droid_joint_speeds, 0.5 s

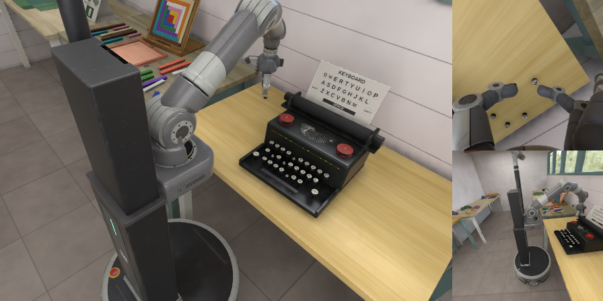R joints 1 51 29 75 -43 69 -33, 703 200 66, 2 4 -100, 70 71 4, 35, tips 0 -30 158, 30 124 157, 0 28 160, -30 124 157. Torso joints 683. Base. Camera -283 -576 784, 52 53 -67, 74 -67 5

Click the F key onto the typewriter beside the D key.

[-0.09, 0.19, -0.06, -0.25, -0.02, 0.04, 0.01, 0.77, 0.000, 0.000, 0.000, 0.000, 0.000, 0.000, 0.000, 0.000, 0.000, 0.000, 0.000, 0.000, 0.000, 0.000, 0.000, 0.000]
